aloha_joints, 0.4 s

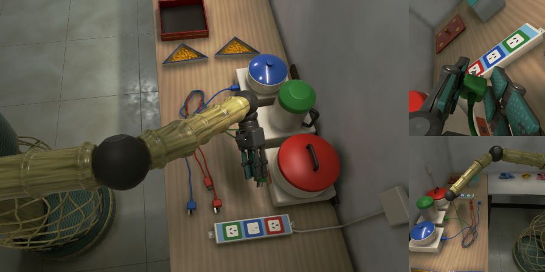R joints 102 17 41 61 -99 -100 13, 927 -372 170, -11 -86 -49, -48 48 -73, 32. Torso joints 696. Camera 661 -609 1092, 14 41 -90, 95 -32 1
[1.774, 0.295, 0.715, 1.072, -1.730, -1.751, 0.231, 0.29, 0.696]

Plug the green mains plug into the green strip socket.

[1.786, 0.389, 0.759, 1.065, -1.676, -1.744, 0.694, 0.21, 0.697]
